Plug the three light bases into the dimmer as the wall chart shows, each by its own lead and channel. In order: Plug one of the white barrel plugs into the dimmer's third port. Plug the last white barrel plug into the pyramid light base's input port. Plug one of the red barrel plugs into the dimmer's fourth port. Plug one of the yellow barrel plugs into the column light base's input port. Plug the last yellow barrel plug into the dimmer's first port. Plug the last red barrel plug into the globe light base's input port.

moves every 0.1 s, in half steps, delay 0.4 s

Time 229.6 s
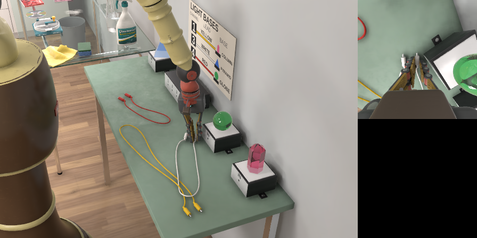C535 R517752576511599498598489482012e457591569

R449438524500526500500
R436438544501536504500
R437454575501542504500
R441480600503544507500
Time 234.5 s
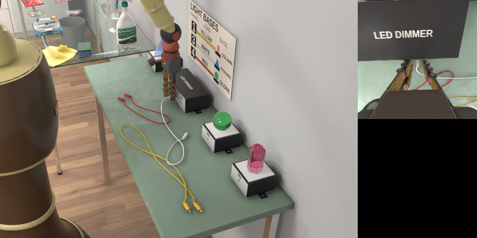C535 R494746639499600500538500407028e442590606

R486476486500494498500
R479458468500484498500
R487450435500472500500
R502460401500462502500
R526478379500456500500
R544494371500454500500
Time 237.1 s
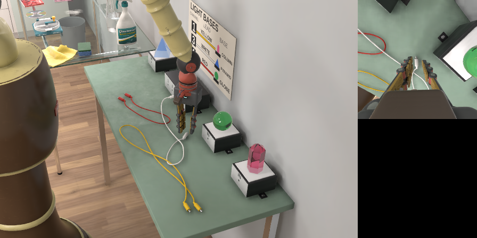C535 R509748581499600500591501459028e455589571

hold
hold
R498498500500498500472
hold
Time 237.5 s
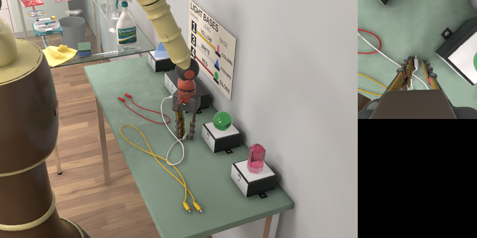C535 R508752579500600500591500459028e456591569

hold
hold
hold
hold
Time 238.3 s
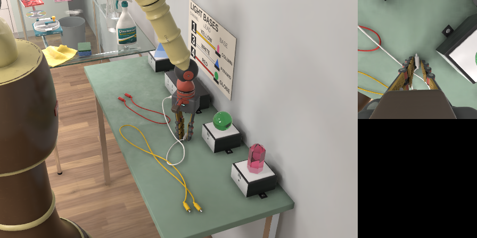C535 R507752578499600500591501459014e456591569

hold
hold
hold
hold
R495472507500508500500
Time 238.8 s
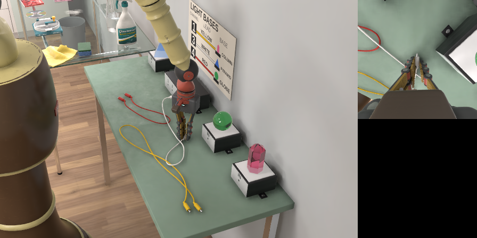C535 R508752578500600500591501459011e456591569

R489448518500518500500
R480432547500524498500
R463438575500526500500
R455458602500522502500
R450484615500518502500
R447498621502514502500
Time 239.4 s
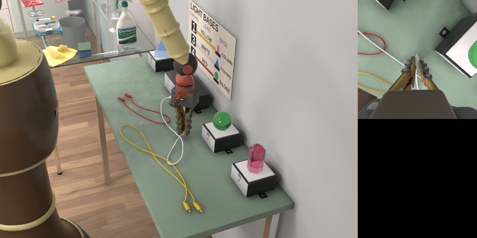C535 R506744583500600501587500450011e453583572

R447500621502514500500
R447496621502514500500
R445496621502514500500
R445496623502514500500
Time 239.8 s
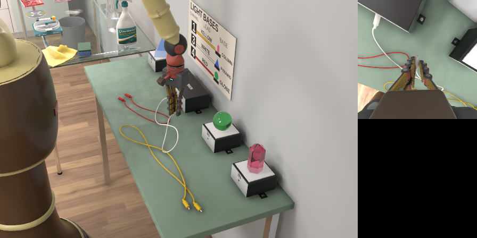C535 R496739606500600499579499438011e446578587

R447496621504514501500
R449496623504514501500
R449496621502514502500
R447496621502514500500
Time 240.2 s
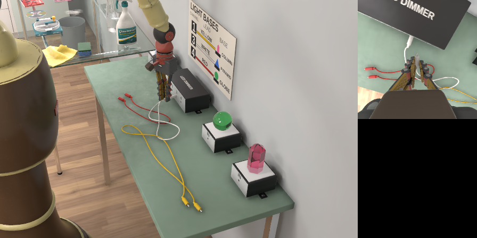C535 R486739631500600499572499431011e439579603

R447494621502512500500
R447494621502512500500
R445496621502514500500
R447496621504514501500
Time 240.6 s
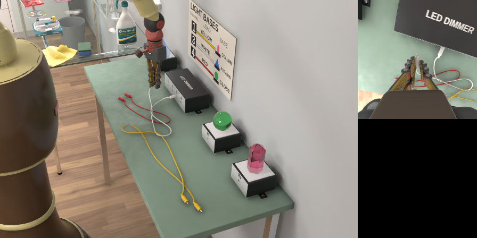C535 R475739657500600499564499424011e430582618

R447496621504514501500
R447494621502514500500
R450496615502514500500
R465506598502516500500
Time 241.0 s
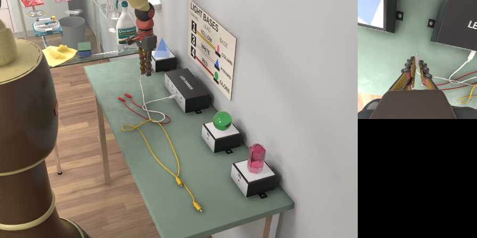C535 R465739683500600499557499418011e421588631

R485516575502518500500
R507524544504516501500
R519524519504514501500
R516518503
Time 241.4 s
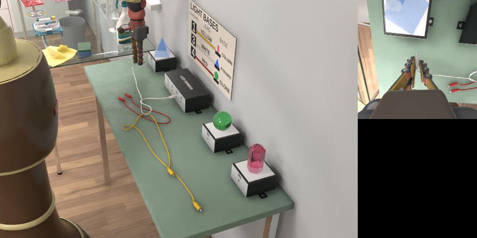C535 R455740707500600499548499412011e413598641

R508506499502504498500
hold
R498496498
hold
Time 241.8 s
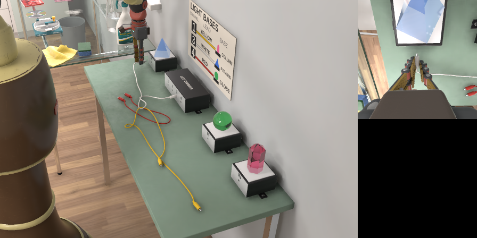C535 R458746713499600500539500408011e414609643

hold
hold
R511496498
R521496497
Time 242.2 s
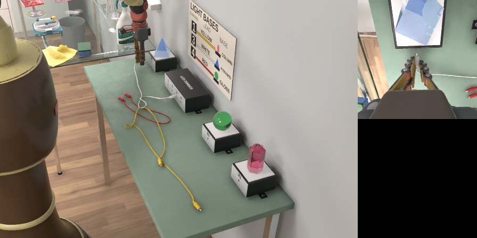C535 R458746713500600500538500408011e414610643

R524496500
R520496501
R514496502
R514496502
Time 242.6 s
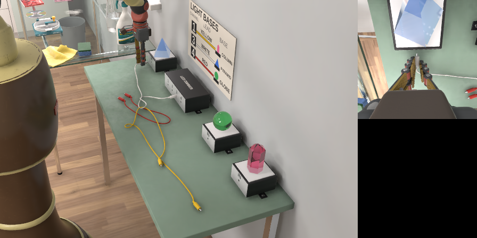C535 R461746713500600500538500408011e415611643

R515496505
R519496505
hold
R510496502
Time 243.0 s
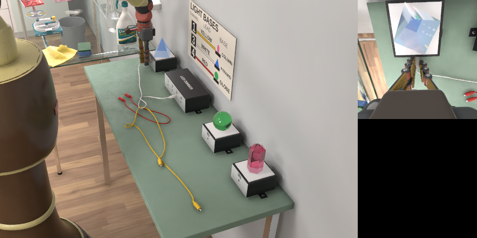C535 R464746714500600500539500408011e416615643

hold
hold
R502496498
R497496495
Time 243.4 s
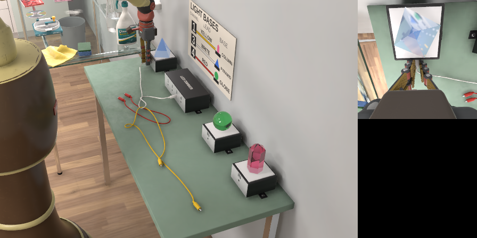C535 R465746715499600499538500408011e417617643

R495496495
hold
hold
R497496495500502500517
hold
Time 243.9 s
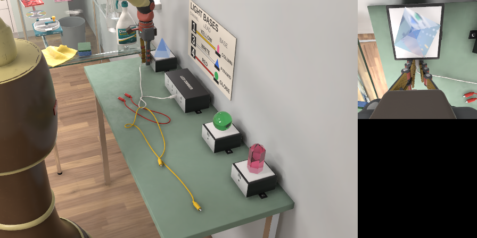C535 R465747715500600500538500408011e417615643

hold
hold
hold
hold
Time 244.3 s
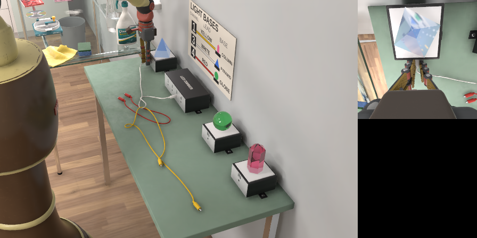C535 R465747715500600500538500407011e417615643

hold
hold
hold
hold
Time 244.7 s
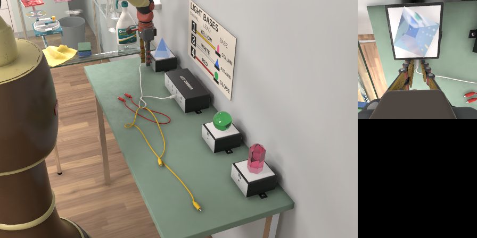C535 R465747715500600500538500407028e417615643

R486476487500494500500
R474458475500486500500
R464446460500472498500
R463452441500458498500
R470470434498446500500
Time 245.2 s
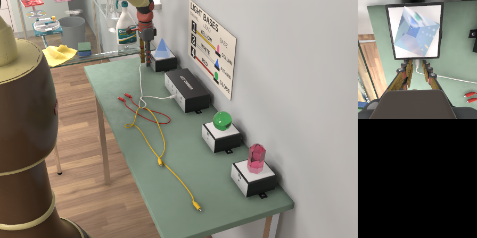C535 R464746714499600500539500408028e417613642

R483488434498440502500
R487500435498438502500
R486500437500440500500
R485498435498440500500
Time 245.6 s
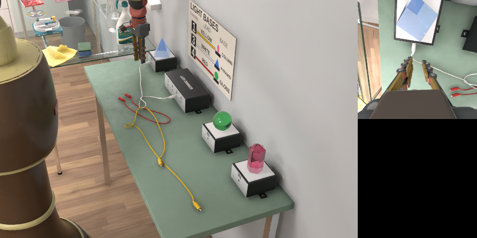C535 R457737704501600501563500422028e414594639

R485496433498438500500
R485496435498438500500
R485498435500440500500
R485500435500440500500
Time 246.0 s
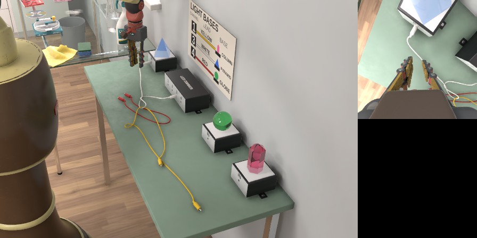C535 R455738691500600500590500456028e415587635

R487498435498438500500
R487498435498438500500
R487498435500438500500
R485498435500440500500
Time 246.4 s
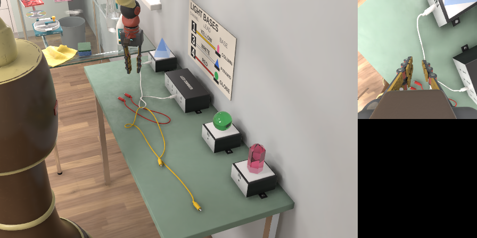C535 R452738678500600501600500499028e416581630

R485498435498440498500
R488498441498444498500
R489498447498452500500
R490498462500464500500
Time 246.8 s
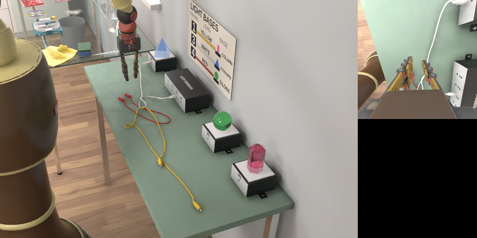C535 R449738664499600501591500542028e417576625

R494498477500476500500
R494498485500488500500
R497496491500494500500
hold
